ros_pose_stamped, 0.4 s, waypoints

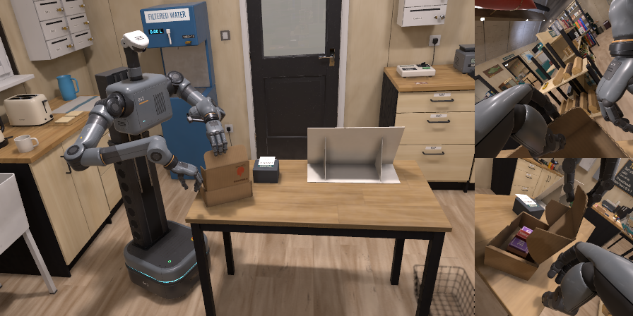R 543 -251 942, -6 8 -99, 78 63 0, 24, tips 17 27 124, 25 67 125, 6 67 125, -14 67 121. L 611 -137 1064, 26 -21 -94, -73 60 -34, 24, tips 17 -27 124, 25 -67 125, 6 -67 124, -14 -67 121. Base. Camera 1503 -1241 1725, -52 73 -44, 83 54 -8
right_pose: {position: {x: 0.5431, y: -0.2509, z: 0.9423}, orientation: {x: -0.429, y: -0.902, z: -0.023, w: 0.045}}
right_gripper: {position: 0.0236}
right_thumb: {thumb_x: 0.0170, thumb_y: 0.0268, thumb_z: 0.1239}
right_index: {index_x: 0.0253, index_y: 0.0668, index_z: 0.1246}
right_middle: {middle_x: 0.0056, middle_y: 0.0670, middle_z: 0.1245}
right_ring: {ring_x: -0.0144, ring_y: 0.0670, ring_z: 0.1213}
left_pose: {position: {x: 0.6109, y: -0.1372, z: 1.0635}, orientation: {x: -0.420, y: 0.891, z: -0.156, w: 0.075}}
left_gripper: {position: 0.0236}
left_thumb: {thumb_x: 0.0169, thumb_y: -0.0269, thumb_z: 0.1237}
left_index: {index_x: 0.0253, index_y: -0.0671, index_z: 0.1249}
left_middle: {middle_x: 0.0056, middle_y: -0.0669, middle_z: 0.1245}
left_ring: {ring_x: -0.0144, ring_y: -0.0672, ring_z: 0.1210}
base: {forward: 0.0000, left: 0.0000, turn_left: 0.000}

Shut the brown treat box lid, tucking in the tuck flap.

right_gripper: {position: 0.0234}
right_thumb: {thumb_x: 0.0171, thumb_y: 0.0269, thumb_z: 0.1239}
right_index: {index_x: 0.0254, index_y: 0.0663, index_z: 0.1247}
right_middle: {middle_x: 0.0056, middle_y: 0.0674, middle_z: 0.1246}
right_ring: {ring_x: -0.0139, ring_y: 0.0670, ring_z: 0.1213}
left_pose: {position: {x: 0.6114, y: -0.1369, z: 1.0633}, orientation: {x: -0.420, y: 0.891, z: -0.156, w: 0.075}}
left_gripper: {position: 0.0124}
left_thumb: {thumb_x: 0.0169, thumb_y: -0.0331, thumb_z: 0.1227}
left_index: {index_x: 0.0251, index_y: -0.0607, index_z: 0.1239}
left_middle: {middle_x: 0.0056, middle_y: -0.0626, middle_z: 0.1240}
left_ring: {ring_x: -0.0143, ring_y: -0.0630, ring_z: 0.1208}
